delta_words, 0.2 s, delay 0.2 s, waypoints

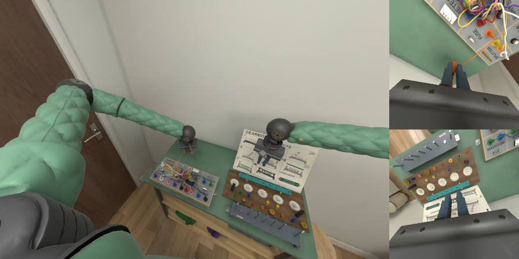R 327 528 393, 0 100 1, -82 0 57, 14. L -43 660 589, -1 96 27, -100 1 -9, 11. Camera 824, 0 63 78, 100 0 0

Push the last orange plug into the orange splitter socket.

R left 2 tipaway 0 L left 98 down 5 near 6 tipaway 17 cw 18 tipright 1 close 11
